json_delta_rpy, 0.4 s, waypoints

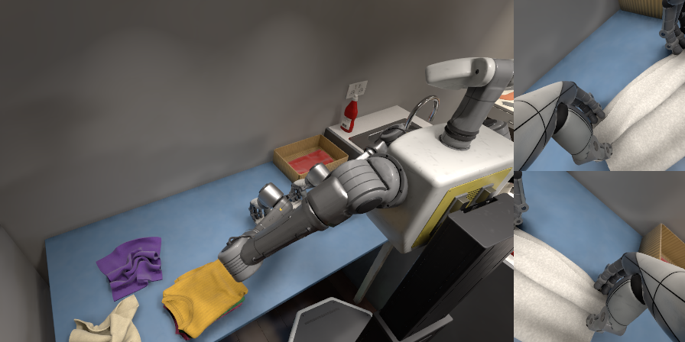R 515 56 35, -20 -4 -98, 96 16 -21, 44, tips 14 21 134, 25 81 136, 6 81 135, -11 82 131. L 480 262 36, -21 -2 -98, -98 -7 21, 43, tips 14 -21 134, 25 -81 135, 7 -80 136, -11 -81 131. Base. Camera -290 688 1081, 68 -33 -66, -40 -92 5

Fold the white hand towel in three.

{"right": {"position": {"x": -98.7, "y": -14.1, "z": 6.5}, "rotation": {"roll": 0.0, "pitch": -0.3, "yaw": 3.0}, "thumb": {"thumb_x": 0.0, "thumb_y": -0.1, "thumb_z": 0.0}, "index": {"index_x": 0.0, "index_y": 0.6, "index_z": 0.0}, "middle": {"middle_x": 0.0, "middle_y": 0.3, "middle_z": 0.1}, "ring": {"ring_x": 0.0, "ring_y": 0.1, "ring_z": 0.0}}, "left": {"position": {"x": -97.9, "y": -14.6, "z": 6.1}, "rotation": {"roll": 0.1, "pitch": -0.5, "yaw": -3.9}, "thumb": {"thumb_x": 0.0, "thumb_y": 1.0, "thumb_z": 0.0}, "index": {"index_x": 0.0, "index_y": -0.4, "index_z": 0.0}, "middle": {"middle_x": 0.0, "middle_y": -0.7, "middle_z": 0.0}, "ring": {"ring_x": 0.0, "ring_y": -1.0, "ring_z": 0.0}}}
